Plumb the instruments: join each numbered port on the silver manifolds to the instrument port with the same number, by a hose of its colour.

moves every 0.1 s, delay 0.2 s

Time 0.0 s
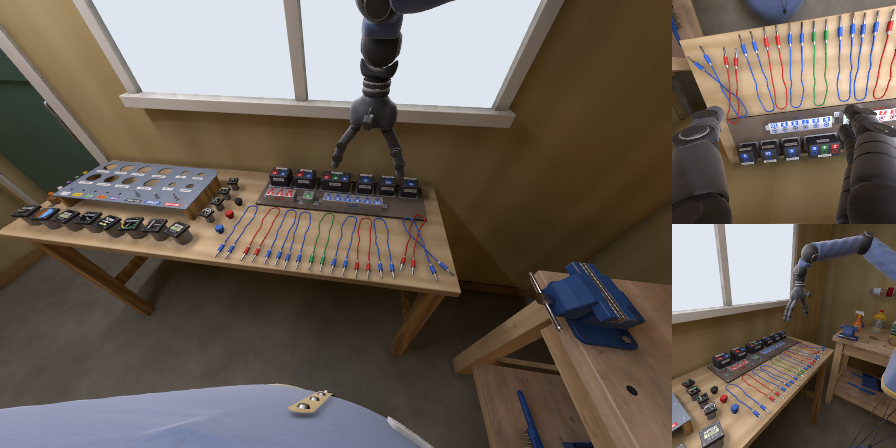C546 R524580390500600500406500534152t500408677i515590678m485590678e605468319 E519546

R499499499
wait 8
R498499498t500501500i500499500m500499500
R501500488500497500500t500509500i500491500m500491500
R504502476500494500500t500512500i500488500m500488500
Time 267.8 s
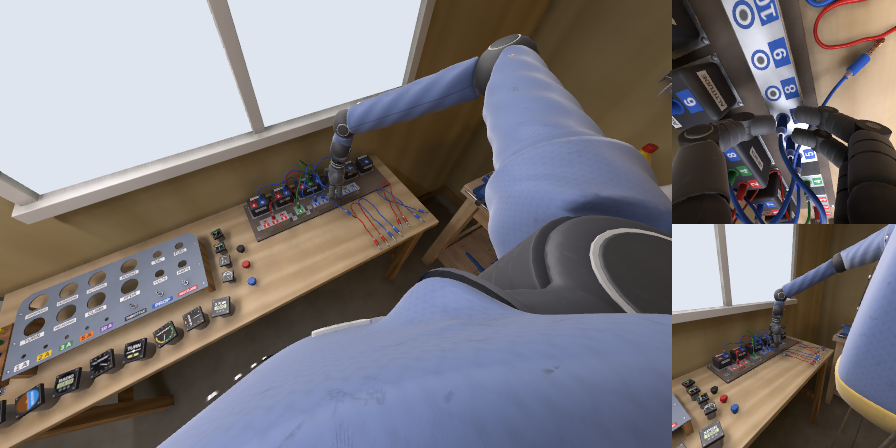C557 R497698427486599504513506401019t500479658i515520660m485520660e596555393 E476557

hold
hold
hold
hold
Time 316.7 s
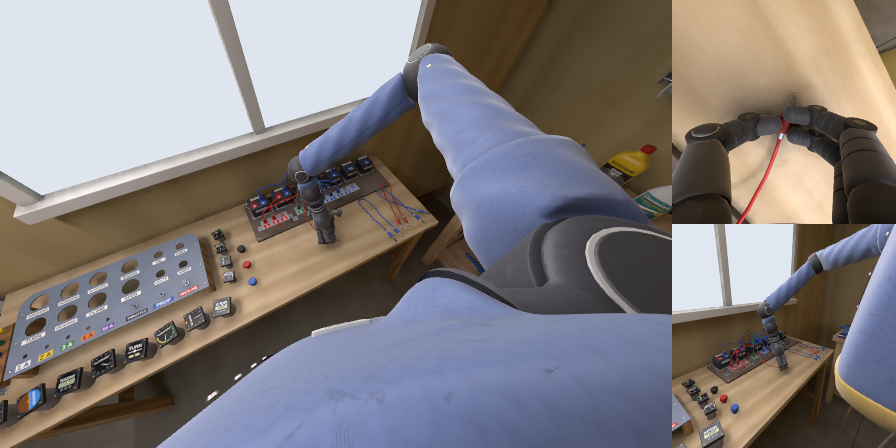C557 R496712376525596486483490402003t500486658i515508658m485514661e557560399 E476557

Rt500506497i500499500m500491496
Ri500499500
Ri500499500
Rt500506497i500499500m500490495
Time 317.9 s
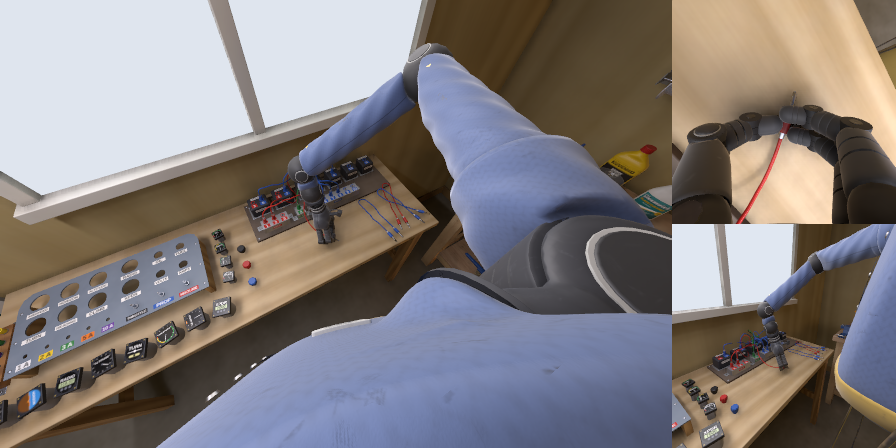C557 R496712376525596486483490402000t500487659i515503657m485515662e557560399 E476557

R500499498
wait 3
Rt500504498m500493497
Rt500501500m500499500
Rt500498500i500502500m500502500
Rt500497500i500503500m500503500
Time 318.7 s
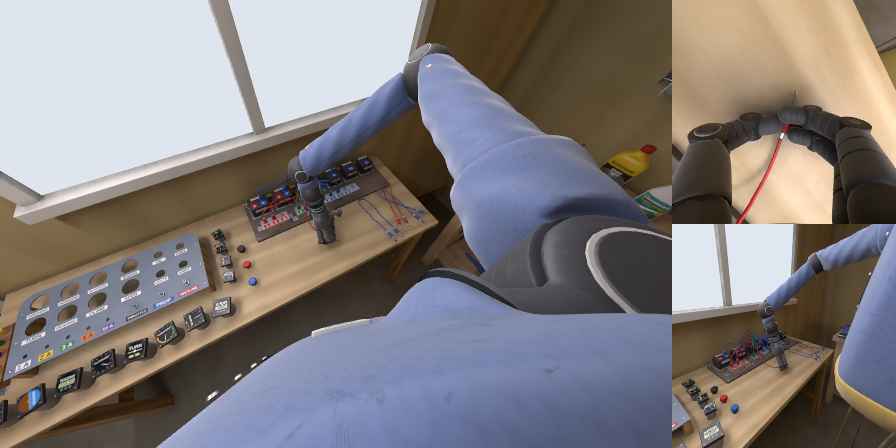C557 R497712376525596486483490402000t500487659i515503657m485515662e557560399 E476557

Rt500495500i500505500m500505500
Rt500494499i500512501m500505499
Ri500511503m500501499
Ri500509503
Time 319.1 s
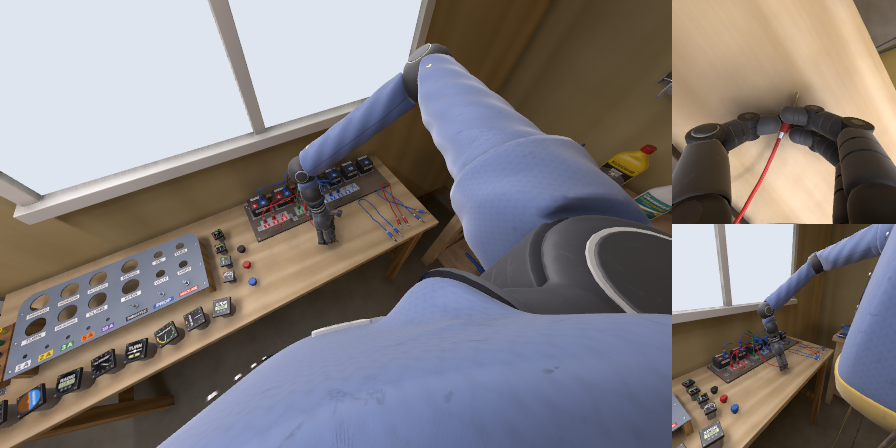C557 R497712376525596486483490402005t500484659i515506657m485518662e557560399 E476557

Rm500499499
Ri500503501m500499499
hold
Rt500501500
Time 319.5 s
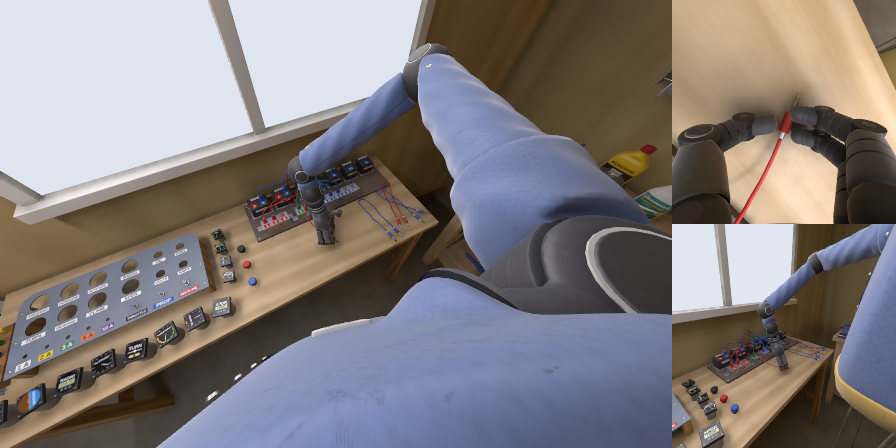C557 R497712376525596486483491402016t500480658i515517659m485519661e557560399 E476557

hold
hold
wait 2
R500499499499498501500
R500499499498495501500
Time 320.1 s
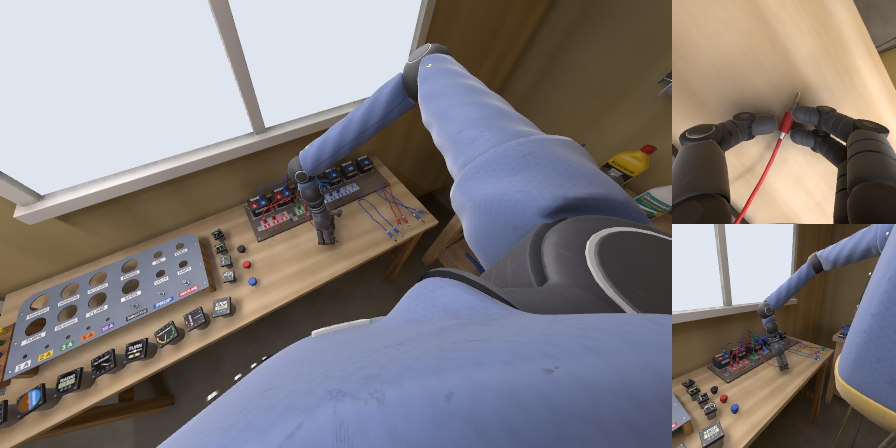C557 R497712376525596486483490402016t500480658i515518660m485519660e557560399 E476557

R501500499498496501500
R500502498499498500500
hold
R499497499
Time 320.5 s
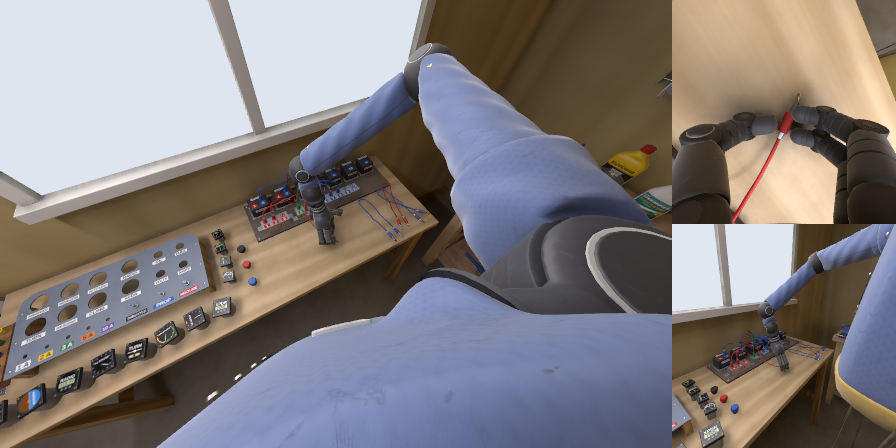C557 R497712376525596485488488401016t500480658i515518659m485519660e557560399 E476557

hold
hold
hold
hold
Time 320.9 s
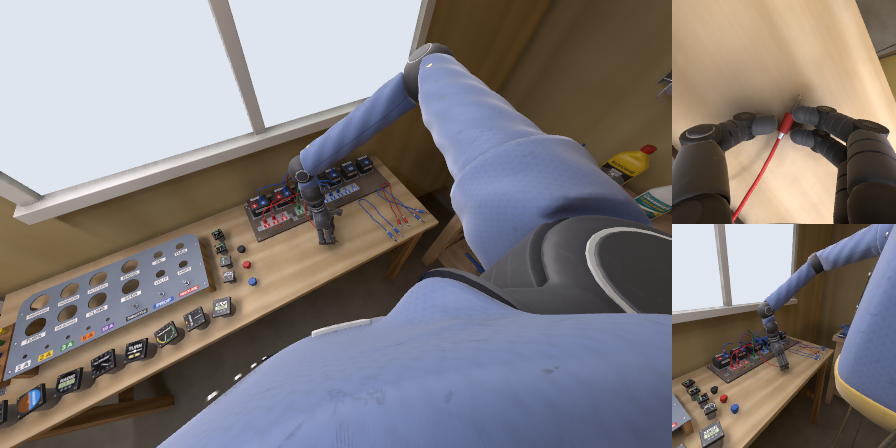C557 R497712376525596485488488401016t500480658i515518660m485519660e557560399 E476557

hold
Rt500505500i500495500m500495500
hold
Ri500495500m500495500
Rt500503500i500495500m500495500
Rt500498500i500495500m500499500
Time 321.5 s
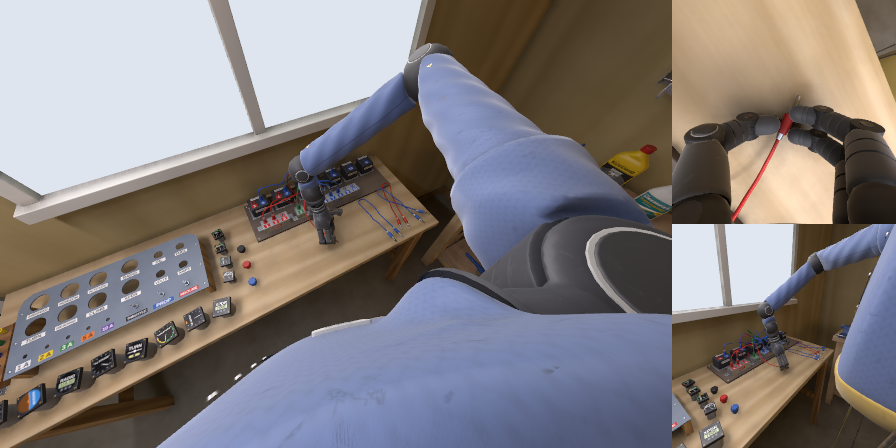C557 R497712376525596485488488401008t500484658i515514660m485515660e557560399 E476557

Ri500495500
Rt500500499i500500499m500499499
Rt500504499i500499499m500497499
Rt500506497i500498498m500495497
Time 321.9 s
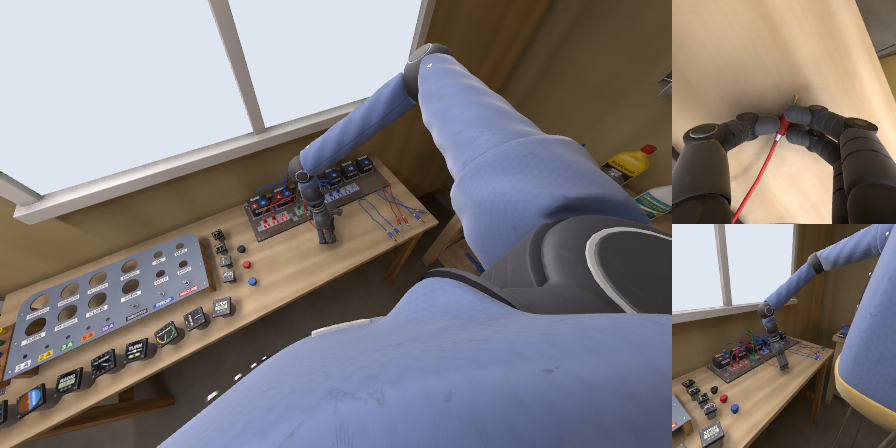C557 R497712376525596485488488401005t500483658i515509660m485513660e557560399 E476557

Rt500501500i500500501m500499500
Rt500503498i500499499m500497498
Rt500505497i500497499m500495497
Rt500506497i500496498m500494497
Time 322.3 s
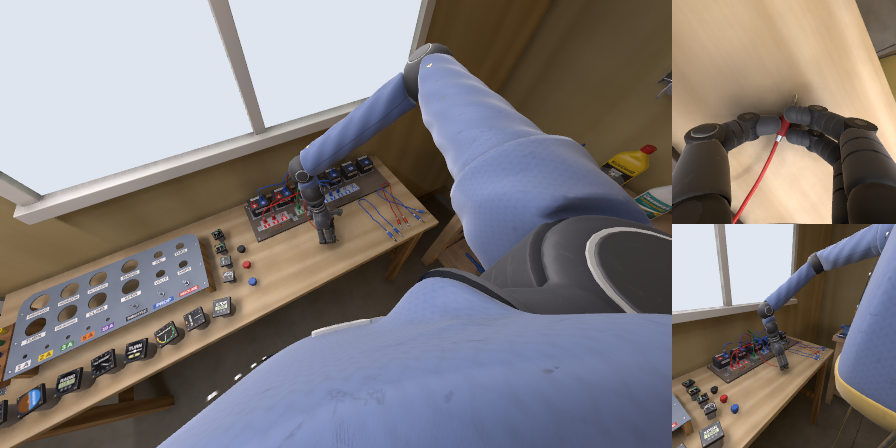C557 R497712376525596485488488401004t500485658i515509659m485513660e557560399 E476557

Rt500507496i500495498m500493496
Rm500492497
Rt500507496
Rt500508496i500499500m500491496
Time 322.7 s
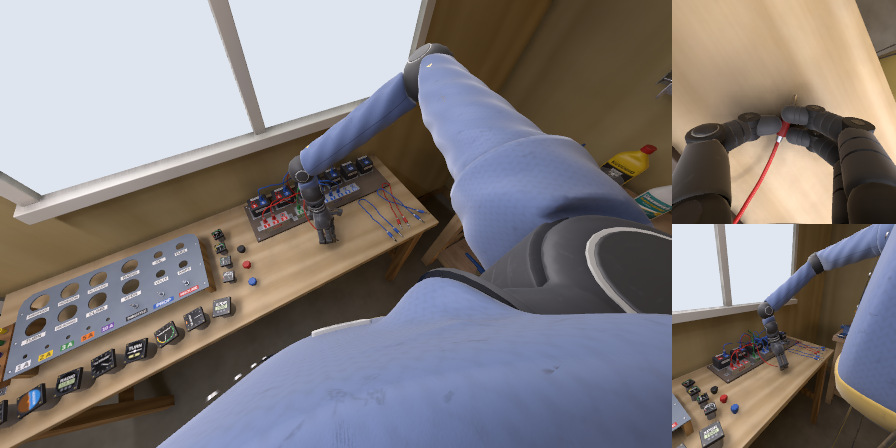C557 R497712376525596485488488401001t500485658i515506658m485513660e557560399 E476557

hold
Rt500509495m500490495
Ri500499500m500489495
hold
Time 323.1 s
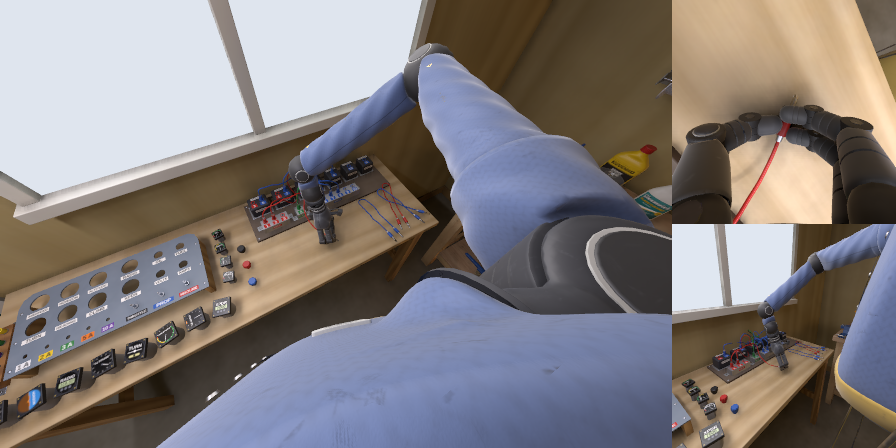C557 R497712376525596485488488401000t500486659i515504658m485513661e557560399 E476557

hold
Rm500488494
Rt500509494i500499500
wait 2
R500487498501500501500
R500474499501499503500
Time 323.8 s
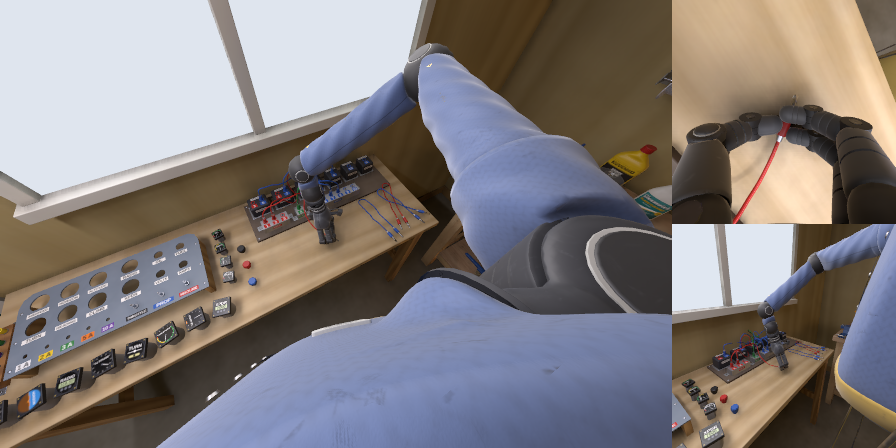C557 R497712376525596485488488401000t500486659i515504658m485513661e557560399 E476557

R497458501503499505500
R494448502504499507500i500500501e526466500
R484446505505499509500e526465499
R475450510506499512500e526469497
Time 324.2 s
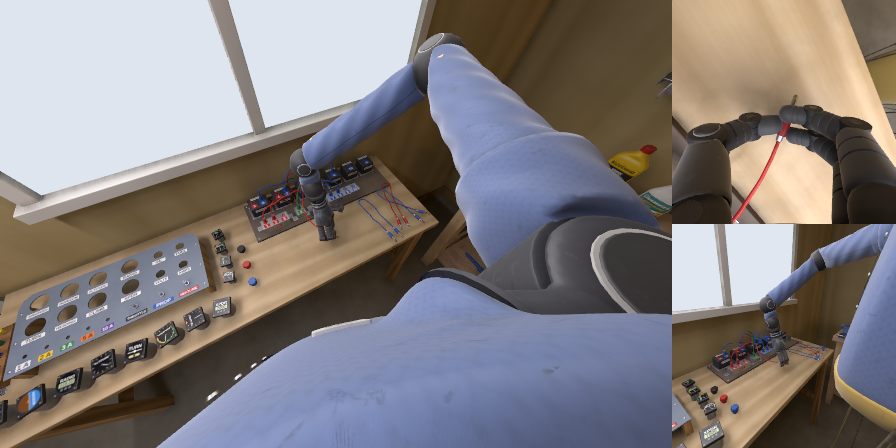C557 R497702376521597488490490401000t500486659i515504658m485513661e563554399 E476557

R469454513507498513500
R467455515508498514500
R464460516508498515500
R461465519508498515500
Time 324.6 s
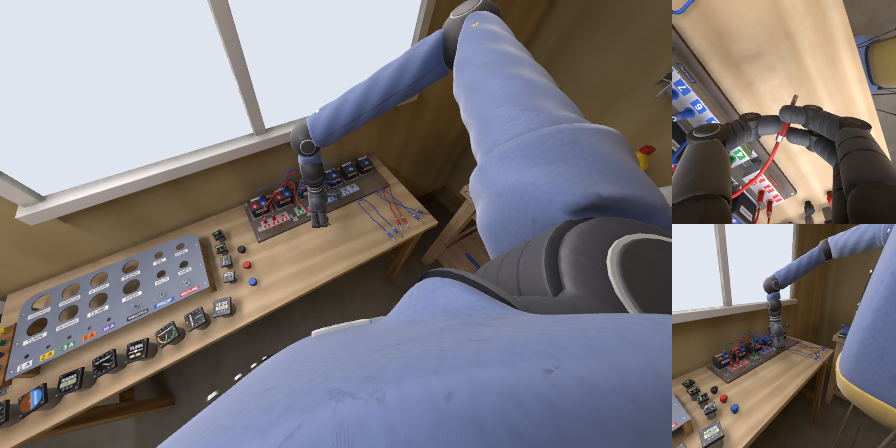C557 R487682381505600497493497400000t500486659i515504658m485513661e572541399 E476557

R457475522508498515500e513497497
R453484525507498515500e506503499
R451488526507498516500i500501501m500488493e505512500
R450488529508498516500e506515500
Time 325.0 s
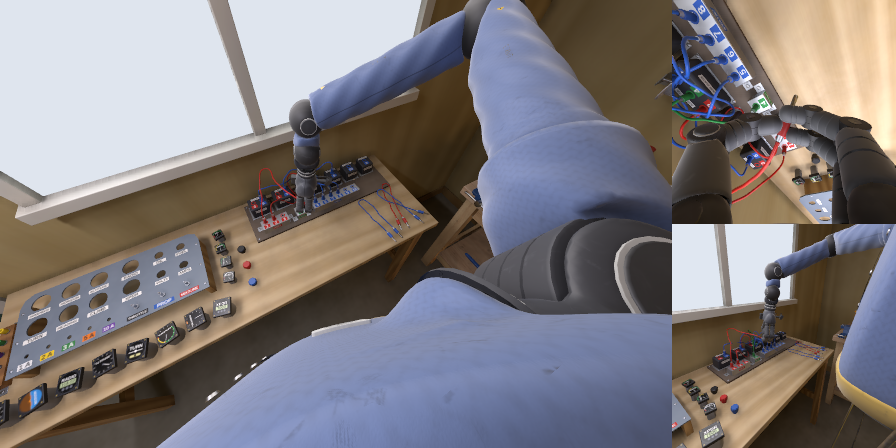C557 R472669388487599507495506400000t500486659i515504658m485513661e578536397 E476557

R454495531508498516500e509522499
R457500535508498517500e510526499
R464508540507498517500e513530499
R471519543507499515500e511537498
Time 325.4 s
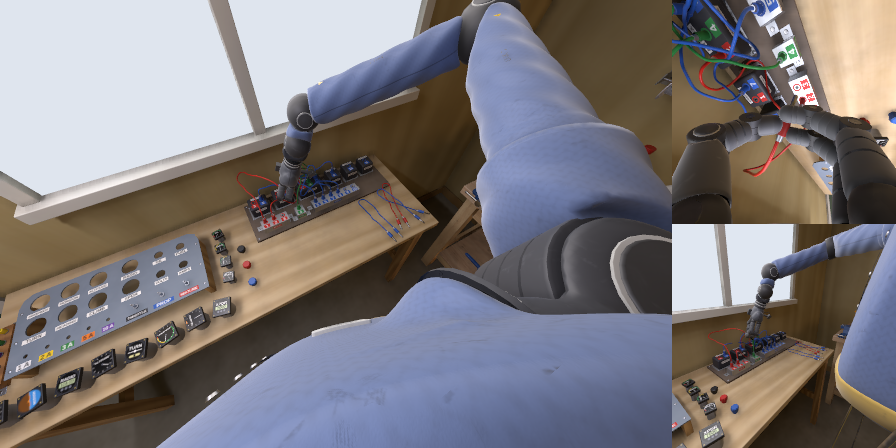C557 R449663402464592517496517401000t500486659i515504658m485513661e579540398 E476557

R478531539505499512500e505541498
R483539531504499508500i500502502m500487493e496538499
R489537520e493533499
R493525511e494522499
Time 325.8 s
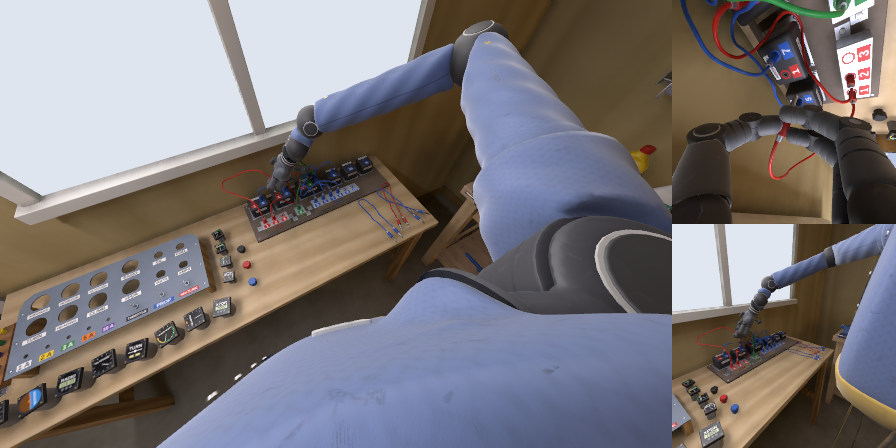C557 R436670420447581523494524403000t500486659i515504658m485513661e580552397 E476557

R497514503e495511500
hold
R500500499500501501500
hold
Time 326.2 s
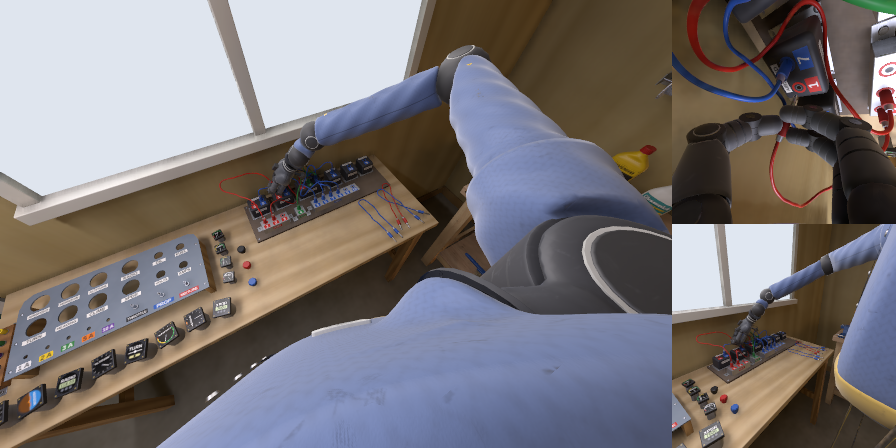C557 R432682426444579524494525403000t500486659i515504659m485513661e577561397 E476557

hold
hold
hold
hold
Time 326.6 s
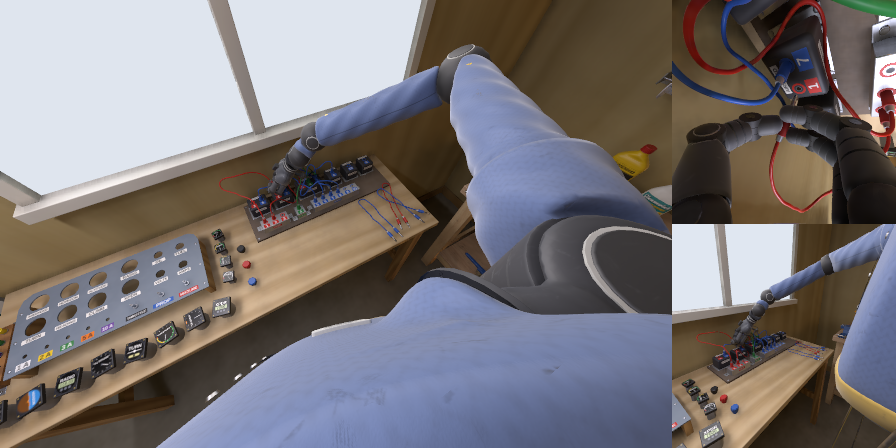C557 R432682426444579525493525403000t500486659i515504659m485513661e577561397 E476557

hold
R498503498
R496508498
R495511499
R496511500
R495507499
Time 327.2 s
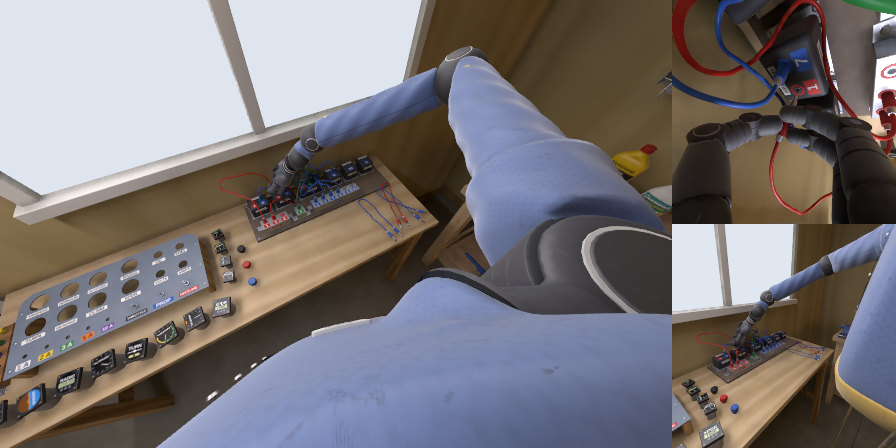C557 R432683426444579524493525403000t500486659i515504659m485513661e576562397 E476557

R495504498t500510494i500496497m500489495
R495502499
R496502499
hold
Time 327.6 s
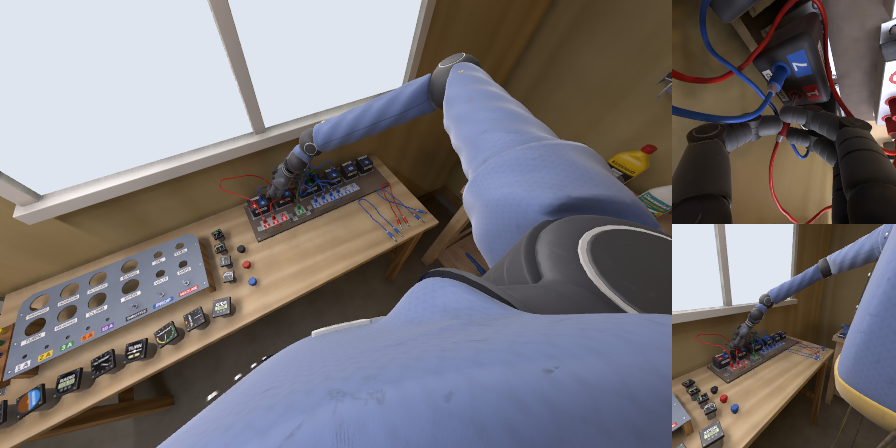C557 R430687426444579524493525403000t500486659i515504658m485513661e574565397 E476557

R499500499
hold
R500500498
R503498497
